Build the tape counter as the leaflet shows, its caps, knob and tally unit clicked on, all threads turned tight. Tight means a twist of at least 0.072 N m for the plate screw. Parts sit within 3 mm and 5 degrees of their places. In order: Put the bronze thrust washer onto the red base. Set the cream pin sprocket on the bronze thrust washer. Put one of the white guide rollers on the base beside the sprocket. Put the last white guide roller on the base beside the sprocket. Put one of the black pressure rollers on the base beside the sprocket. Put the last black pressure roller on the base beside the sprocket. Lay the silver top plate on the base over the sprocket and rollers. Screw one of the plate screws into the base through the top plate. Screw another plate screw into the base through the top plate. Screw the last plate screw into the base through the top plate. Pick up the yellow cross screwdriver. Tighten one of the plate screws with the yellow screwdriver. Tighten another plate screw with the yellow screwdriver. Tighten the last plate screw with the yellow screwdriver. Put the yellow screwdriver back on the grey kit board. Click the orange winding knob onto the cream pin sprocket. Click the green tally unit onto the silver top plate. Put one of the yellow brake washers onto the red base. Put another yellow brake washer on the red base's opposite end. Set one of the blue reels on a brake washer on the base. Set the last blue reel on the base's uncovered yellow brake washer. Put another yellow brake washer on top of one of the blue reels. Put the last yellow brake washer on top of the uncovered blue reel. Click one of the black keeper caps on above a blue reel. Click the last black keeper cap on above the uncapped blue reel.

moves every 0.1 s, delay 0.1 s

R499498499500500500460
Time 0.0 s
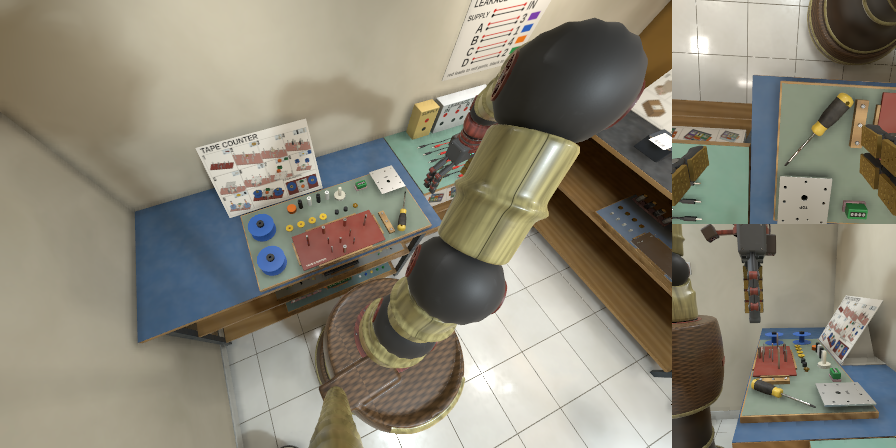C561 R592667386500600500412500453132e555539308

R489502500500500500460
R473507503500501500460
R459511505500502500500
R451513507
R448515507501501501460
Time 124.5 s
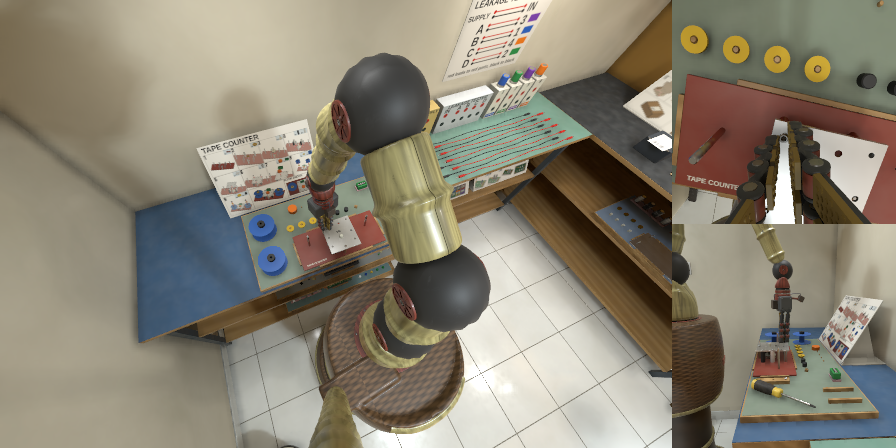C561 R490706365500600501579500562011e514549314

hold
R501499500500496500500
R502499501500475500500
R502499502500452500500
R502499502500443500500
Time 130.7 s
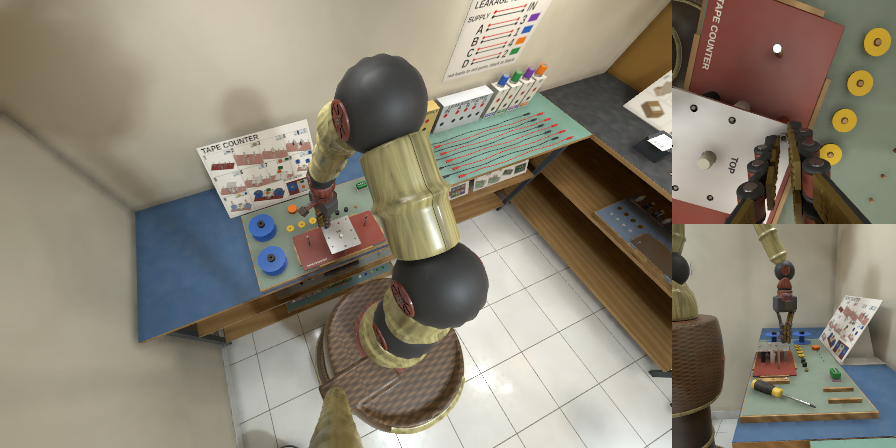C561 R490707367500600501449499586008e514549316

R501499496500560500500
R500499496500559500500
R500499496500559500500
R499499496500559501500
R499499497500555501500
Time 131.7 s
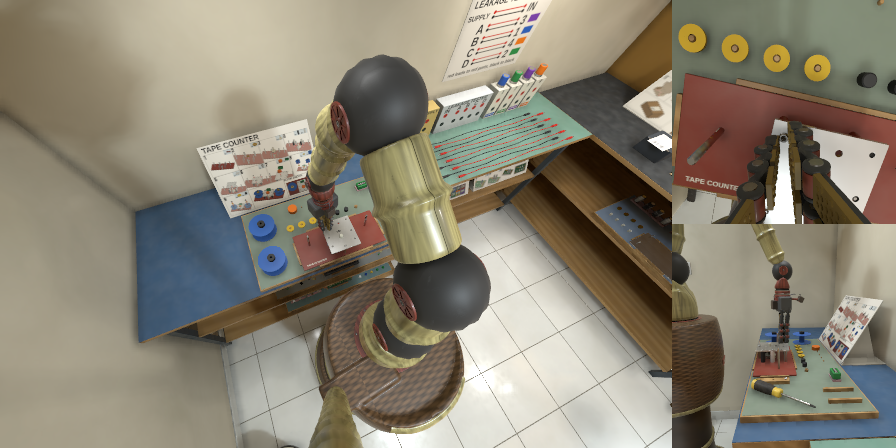C561 R490707365500600501579499562008e514549315

hold
hold
hold
R501499499
hold
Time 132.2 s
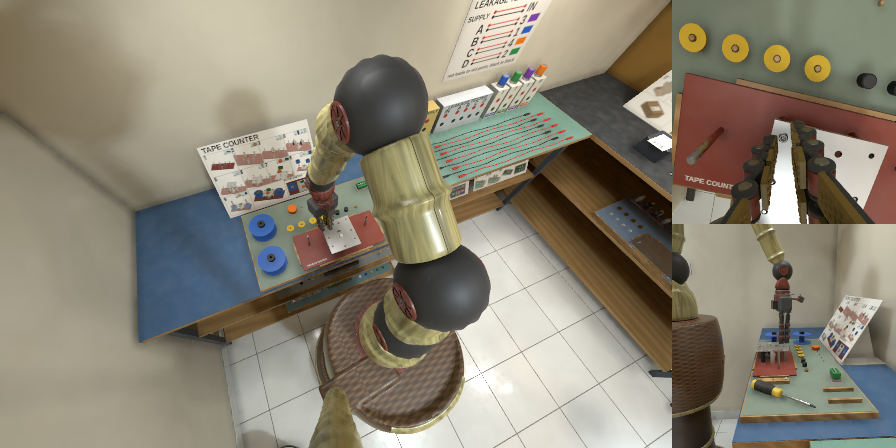C561 R490707365500600501578499562014e514549315

R501498500500487500500
R502498501500463500500
R502498502499447500500
R502498503499442500500
R501499503500441501500
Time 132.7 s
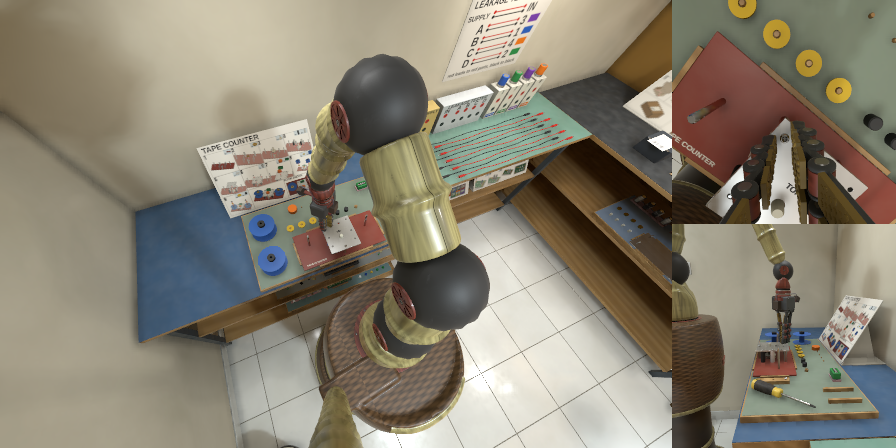C561 R490707366501600500520500598014e514549316

R500499502500440501500
R500498501500440500500
R500498501500441500500
R499499500500441500500
R499499500500441500500
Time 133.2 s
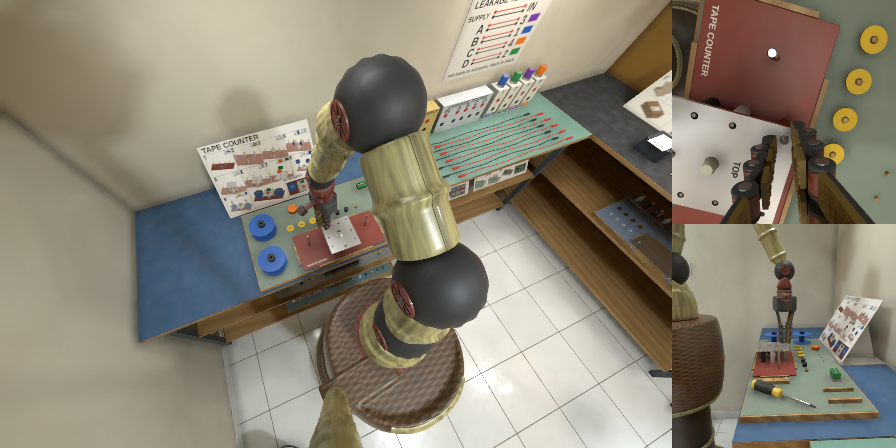C561 R489707367500600500420500560014e514550316

R499498500500441500500
R499498500500441500500
R499499499500441500500
R500499499500441500500
R500499499500441500500
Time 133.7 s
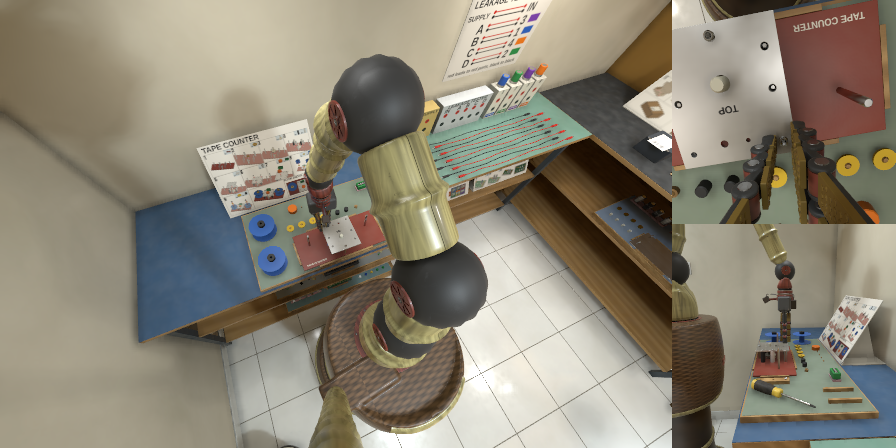C561 R489707367500600501411500454014e513550316

R500498498500441500500
R500498498500441500500
R500499498500441500500
R500499497500440500500
R500499497500440500500
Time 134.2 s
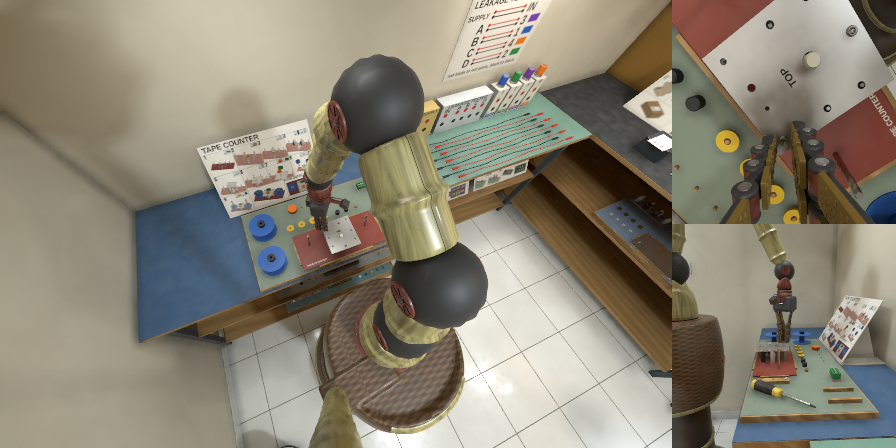C561 R488707366500600501503501400014e513549316

R501498497500441500500
R502499497500441500500
R503499497500441500500
R503499498500441500500
R503498498500441500500
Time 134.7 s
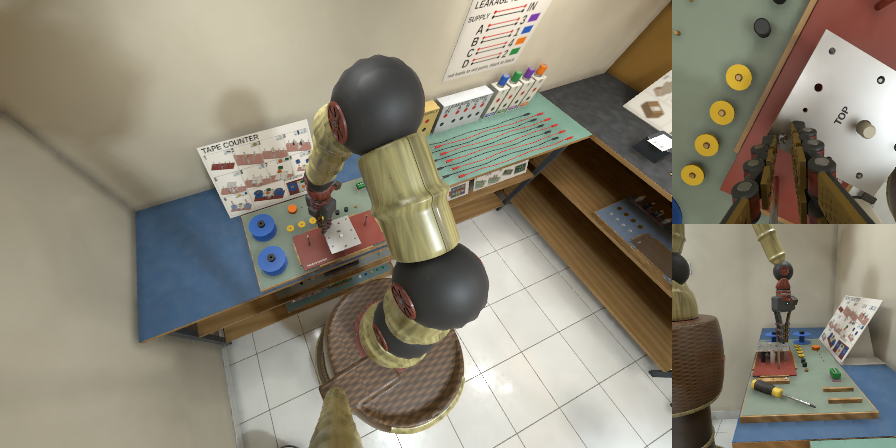C561 R488707365500600501591500459014e513549315

R504498498500441500500
R503499499500454500500
R502499500500478500500
hold
hold
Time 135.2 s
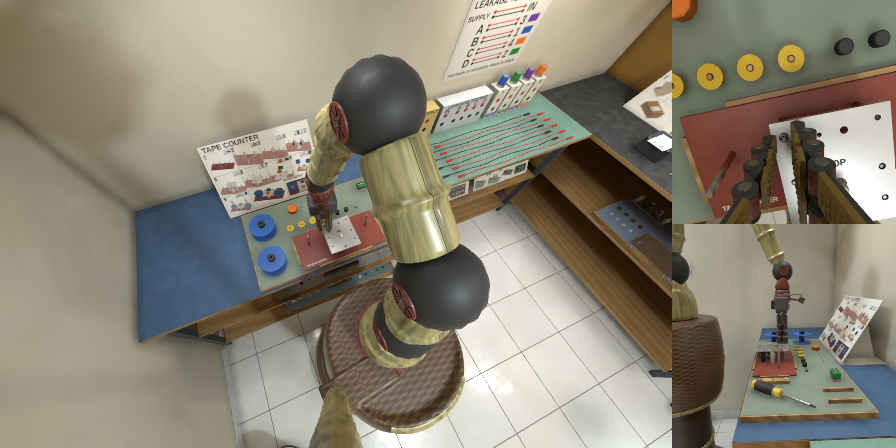C561 R489707365500600501597500522014e514549315

hold
R501498499500500500493
hold
hold
hold
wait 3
